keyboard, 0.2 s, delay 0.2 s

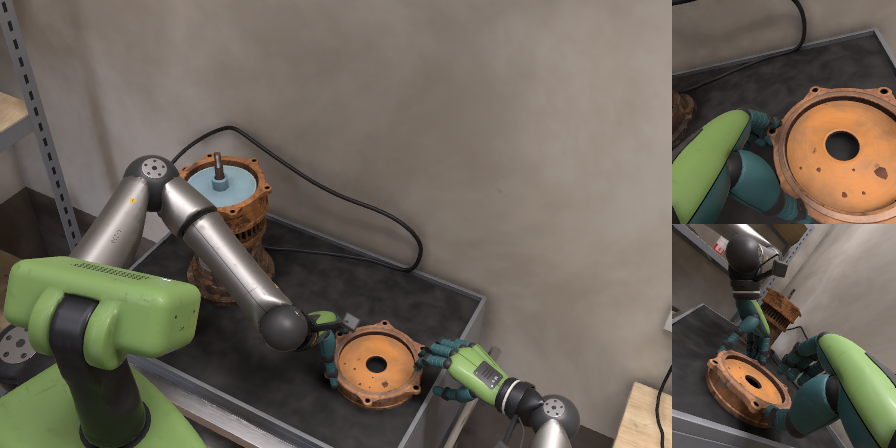R 168 1042 789, -53 71 46, -54 -70 46, 38, tips 15 20 124, 21 73 125, 4 73 125, -12 74 122, -28 76 109. L 11 1093 872, 31 95 -7, -12 -3 -99, 92, tips 14 7 124, 25 -106 124, 3 -94 126, -12 -100 122, -28 -99 105. Camera 1124, 0 66 75, 100 -1 0

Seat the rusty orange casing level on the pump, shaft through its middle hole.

R> a11 w6 x1 L> a11 w6 x15 thumb 0 5 0 index 0 -2 -1 middle 1 -1 -1
